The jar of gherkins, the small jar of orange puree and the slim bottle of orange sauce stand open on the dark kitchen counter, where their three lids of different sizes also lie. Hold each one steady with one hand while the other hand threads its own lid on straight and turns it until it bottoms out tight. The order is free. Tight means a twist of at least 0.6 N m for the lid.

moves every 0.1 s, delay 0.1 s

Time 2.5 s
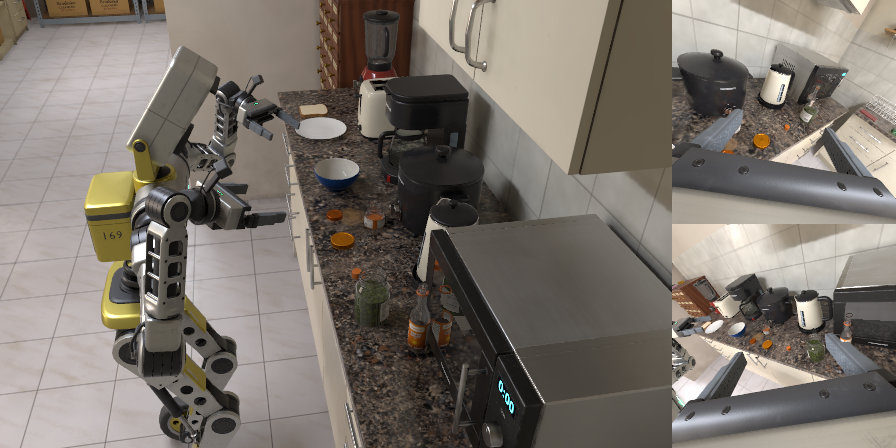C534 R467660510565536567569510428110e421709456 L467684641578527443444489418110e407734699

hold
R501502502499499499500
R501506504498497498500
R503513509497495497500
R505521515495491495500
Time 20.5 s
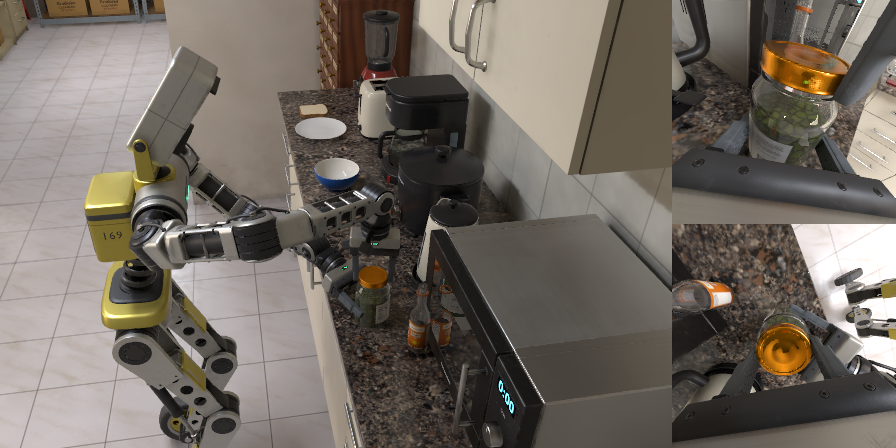C534 R524729537500600500400500509070e465672496 L526750536567531433429500429095e440746624

hold
hold
hold
L500500500500500500500
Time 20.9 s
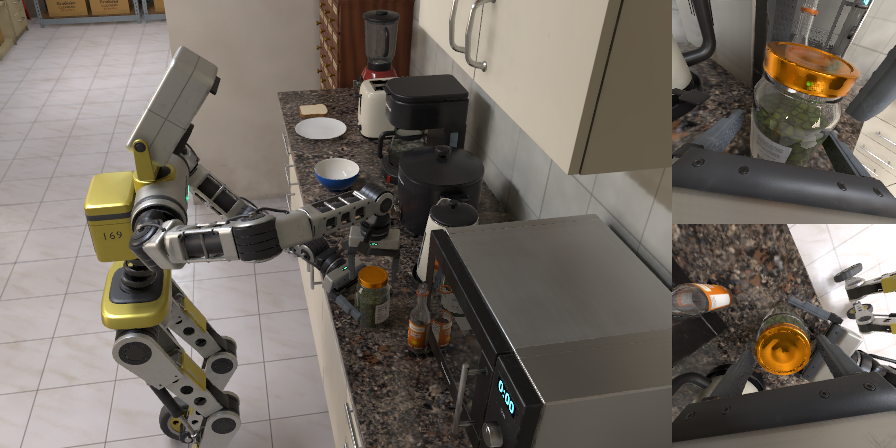C534 R524729537500600500401500512087e465672496 L526750536569532435432500427106e439746622

hold
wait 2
R500496500 L497499503
R500491500 L492497507
R500482500 L486494513
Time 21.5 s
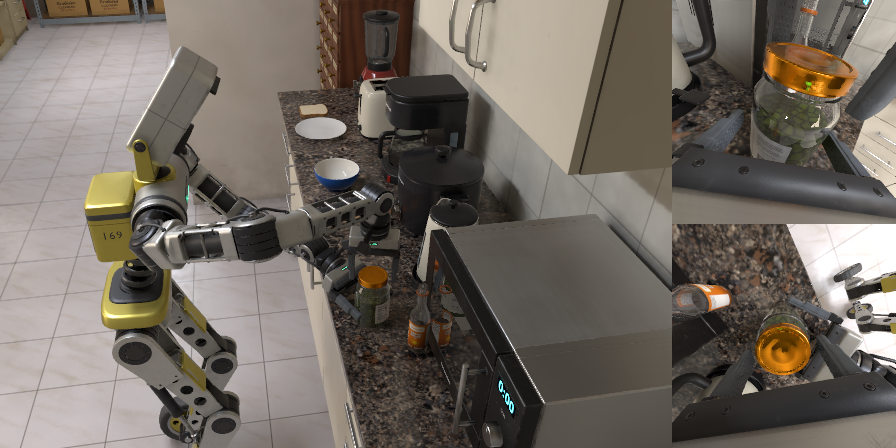C534 R524728537500600500401500512087e464671496 L525750537569532435432500427106e438748624

R501477498500498499500 L481491518
R503484490499491494500 L476489524
R505496480499483488497 L473487527500499502496
R506509472498477484500 L478490526499496511500
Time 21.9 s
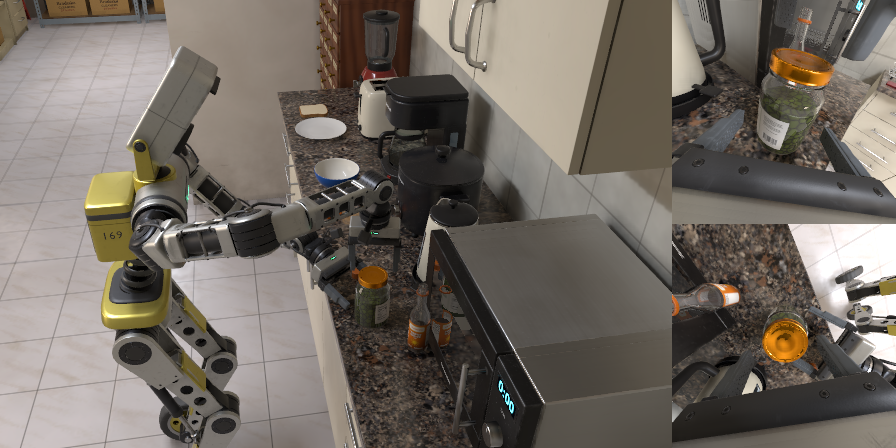C534 R525721535506600500400506503087e461670492 L516745545569532435432500427106e433754633

R507516470497475482500e477510462 L486495524498493520496
R508520470495475481500 L494499520497490526500e511490500
R508519471494476481500 L499501516498488529496e522478504
R507518473492475482500 L502502514499485529500e528470506
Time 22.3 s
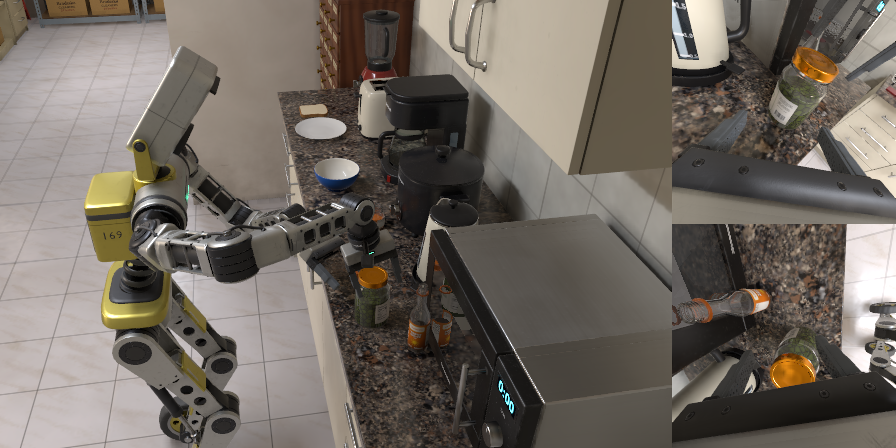C534 R528728522533594501411531466084e451676476 L511743555564550442444478420094e437751634

R507517477491475482497 L503503514499483528496e528467507
R507515481489475482500 L503503514500482527500e526465506
R507513484487475482500e479525480 L503502515500481526495e523465503
R507512487486475482500 L502501515501479525500e518469496
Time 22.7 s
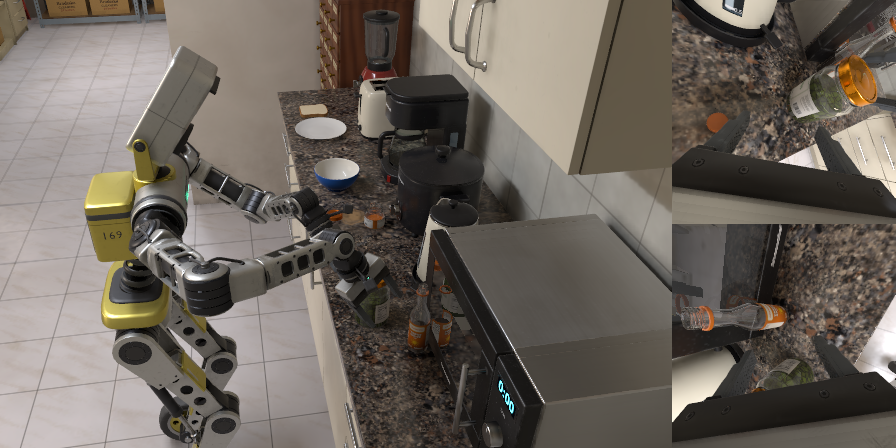C534 R531735512556583505442544432081e441685466 L512744561551574456480461410085e448736637

R507511490484475482497 L502501515502478524495e515470493
R507508494483476482500 L501500515502478523500e514469493
R507507498482476482500 L501501517503476522496e512469493
R507506500481478482500e491514494 L501501517505475521500e510468491
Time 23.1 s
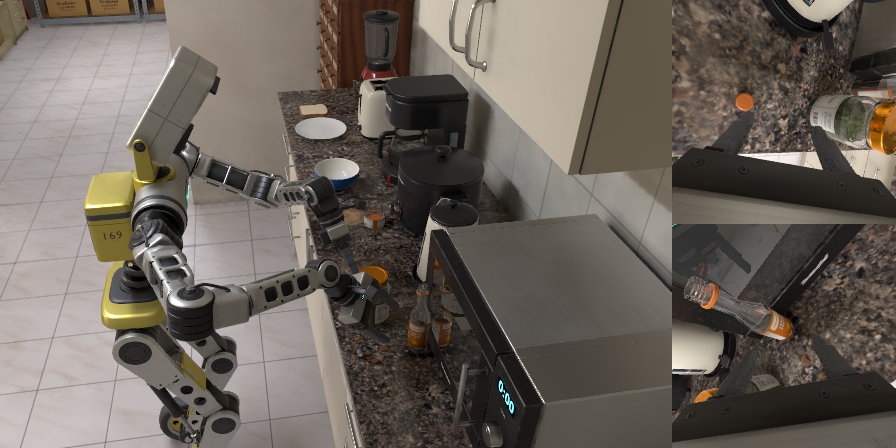C534 R534739509572569510478536409078e436690462 L513745567536588470519462409080e453727635

R506505502481480483500e494514496 L501500516506475520495e508467488
R505503503484484486500 L501499517506475518500e507466489
R505502503487488488497 L500499516507476516500e505465487
R503501502491492492497 L501499514507479513500e502471483
